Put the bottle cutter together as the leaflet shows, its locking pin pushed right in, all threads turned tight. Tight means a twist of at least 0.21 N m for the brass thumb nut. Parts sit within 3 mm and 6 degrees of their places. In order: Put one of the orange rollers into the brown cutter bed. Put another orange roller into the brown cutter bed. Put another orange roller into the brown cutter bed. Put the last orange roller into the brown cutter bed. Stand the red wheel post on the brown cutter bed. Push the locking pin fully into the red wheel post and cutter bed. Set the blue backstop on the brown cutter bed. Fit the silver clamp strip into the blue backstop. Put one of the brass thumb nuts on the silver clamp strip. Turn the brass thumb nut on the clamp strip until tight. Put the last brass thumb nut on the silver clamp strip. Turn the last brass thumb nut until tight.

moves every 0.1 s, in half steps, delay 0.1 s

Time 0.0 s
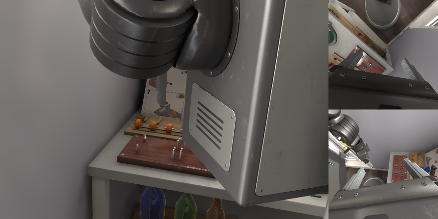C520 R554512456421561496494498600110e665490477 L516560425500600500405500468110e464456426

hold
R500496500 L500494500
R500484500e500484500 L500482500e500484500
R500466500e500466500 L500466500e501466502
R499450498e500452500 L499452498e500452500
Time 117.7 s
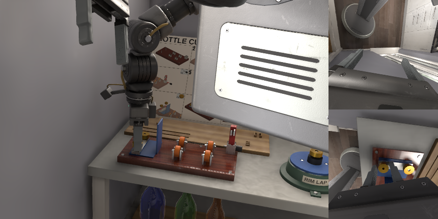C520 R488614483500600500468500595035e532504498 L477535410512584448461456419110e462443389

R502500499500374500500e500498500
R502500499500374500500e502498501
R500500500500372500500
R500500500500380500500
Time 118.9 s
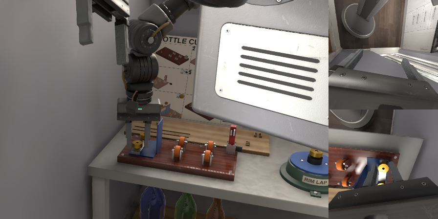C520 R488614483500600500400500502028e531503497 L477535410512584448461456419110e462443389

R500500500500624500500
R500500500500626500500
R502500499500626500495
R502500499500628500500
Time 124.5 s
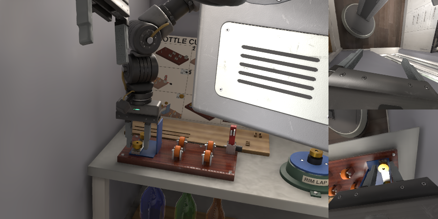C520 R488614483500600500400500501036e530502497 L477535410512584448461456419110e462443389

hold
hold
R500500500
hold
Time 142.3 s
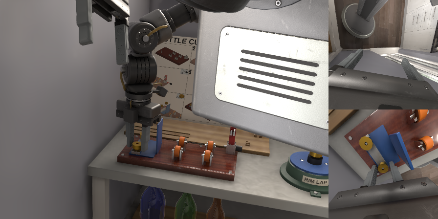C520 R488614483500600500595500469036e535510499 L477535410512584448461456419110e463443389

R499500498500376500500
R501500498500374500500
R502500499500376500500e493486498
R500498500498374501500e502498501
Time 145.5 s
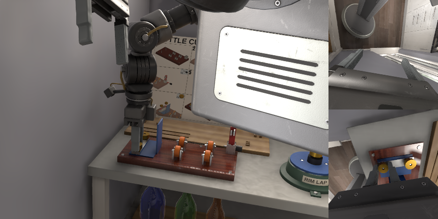C520 R488614483500600500525500597027e538515499 L477535410512584448461456419110e463443389

R501500498500540500500
R501500498500540500500
R501500498500540500500
R501500498500540500500
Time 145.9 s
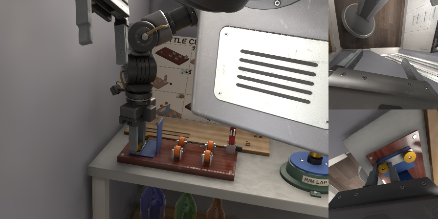C520 R488614483500600500548500588027e539516499 L477535410512584448461456419110e463443389

R501500498500540500500
R501500498500540500500
R501500498500540500500
R501500498500556500500
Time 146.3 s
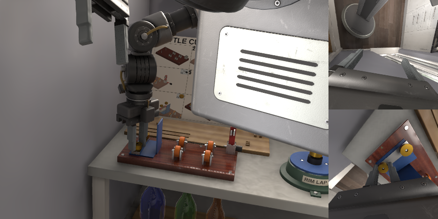C520 R488614483500600500573500568027e540519499 L477535410512584448461456419110e463443389

R501500498500586500500
R501500498500612500500e505514496
R501500498500620500500e499504498
R501500498500604500500
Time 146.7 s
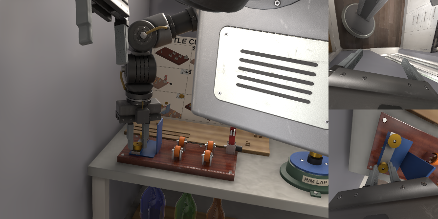C520 R488614483500600500599500512027e541521499 L477535410512584448461456419110e463443389

R501500498500576500500
R501500498500552500500e500500500
R499500498500542500500e494490500
R499500498500540500500
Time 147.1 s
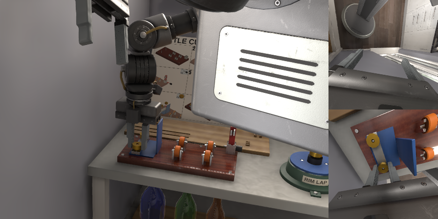C520 R488614483500600501593500462027e541521498 L477535410512584448461456419110e463443389

R499500498500540500500
R500500500500486500500
hold
hold
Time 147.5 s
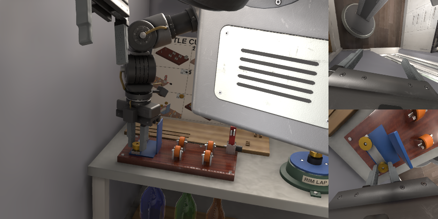C520 R488614483500600500590500456027e540521498 L477535410512584448461456419110e463443389

hold
hold
R501500502500506500490
R501500502500512500500
R501500502500518500500
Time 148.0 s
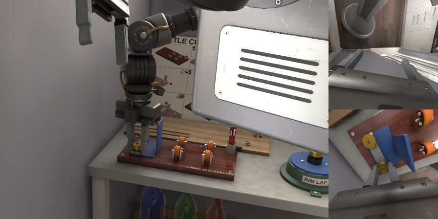C520 R488614483500600500590500456027e541521498 L477535410512584448461456419110e463443389

R501500502500518500500
R501500502500512500500
hold
hold
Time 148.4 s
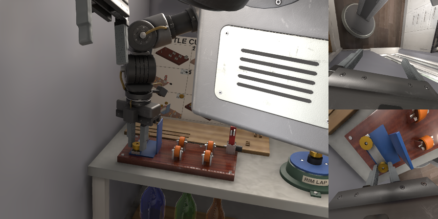C520 R488614483500600500585500448027e541522498 L477535410512584448461456419110e463443389

R501500502500508500500
R501500502502512499500e498494501
R501500502502516499500
R501500502500516500500e494490502
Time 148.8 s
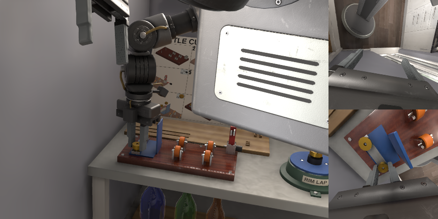C520 R488614483500600500583500444027e541522498 L477535410512584448461456419110e463443389

hold
R500500500500504500500
hold
hold
R500500500500516500500
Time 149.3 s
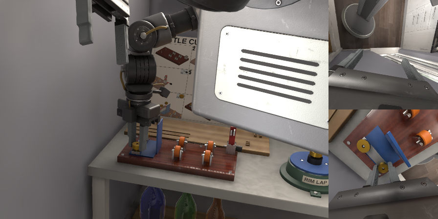C520 R488614483500600500579500438027e540520499 L477535410512584448461456419110e463443389

R500500500500532500500
R500500500500540500500
R500500500500540500500
R500500500500540500500e496494501
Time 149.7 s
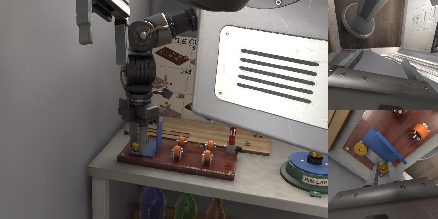C520 R488614483500600500564500423025e541522498 L477535410512584448461456419110e463443389

R500500500500542500500
R500500500500494500500e502504499
hold
hold
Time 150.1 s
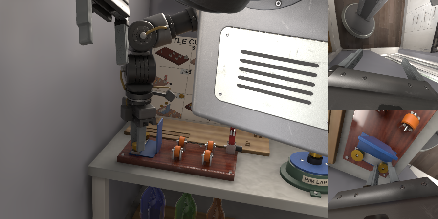C520 R488614483500600500556500417025e541522498 L477535410512584448461456419110e463443389

hold
R500500500500498500490
R500500500500500500500
R500500500500506500500e496492501
R500500500500516500500e494486502
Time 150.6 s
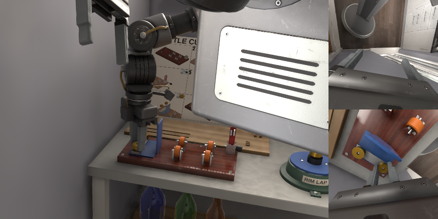C520 R488614483500600500557500418025e541522498 L477535410512584448461456419110e463443389

R500500500500522500500
R500500500500524500500
R500500500500516500500
hold
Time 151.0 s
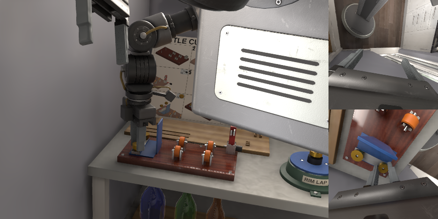C520 R488614483500600500547500412025e540521499 L477535410512584448461456419110e463443389

R500500500500504500500
hold
hold
R500500500500502500521
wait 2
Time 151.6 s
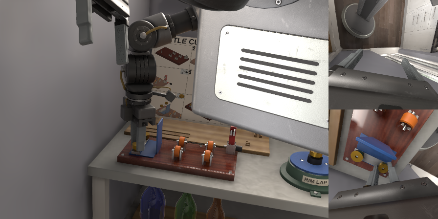C520 R488614483500600500546500411026e540521499 L477535410512584448461456419110e463443389

R500500500500502500500
hold
hold
R499486498
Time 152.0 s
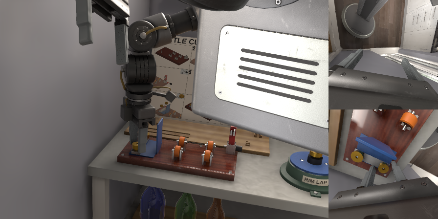C520 R488614483500600500545500411046e540521499 L477535410512584448461456419110e463443389

R499464498e497464511
R508434500506486498500e491428519
R521408502515462496500e483394520
R538396502522438490500e474370510
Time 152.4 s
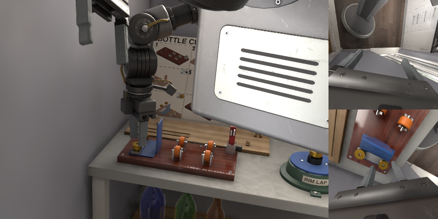C520 R489606483501600503551502414046e539508502 L477535410512584448461456419110e463443389

R551394502527424484500e466356497
R565404502527420478500e469366486
R577418501526424474500e476384480
R575432501521438477500e484410480
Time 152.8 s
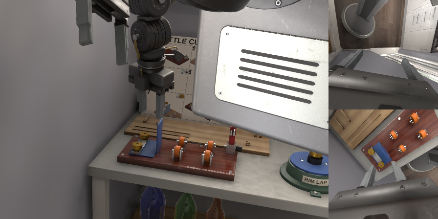C520 R500586484505597522587507451046e534482500 L477535410512584448461456419110e463443389

R563450501513456482500e488434480
R544464500509474487500e491450484
R527474499504488493500e497462490
R512484499e501474496
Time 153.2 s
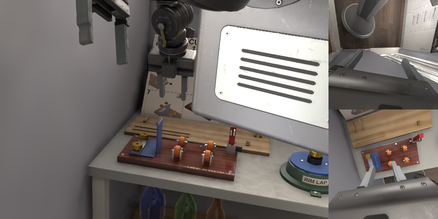C520 R511576484508594533597500477046e532471497 L477535410512584448461456419110e463443389

Re499488496
hold
hold
hold
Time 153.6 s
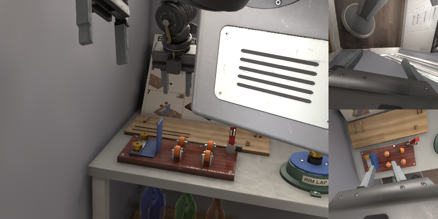C520 R512575484508594533597500477046e532469497 L477535410512584448461456419110e463443389

hold
hold
hold
hold
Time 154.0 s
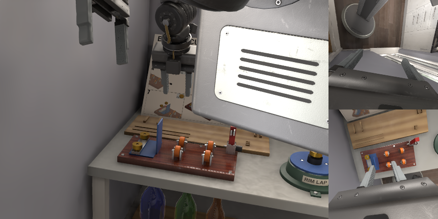C520 R512575484508594533597500477046e532469497 L477535410512584448461456419110e463443389

hold
hold
hold
hold
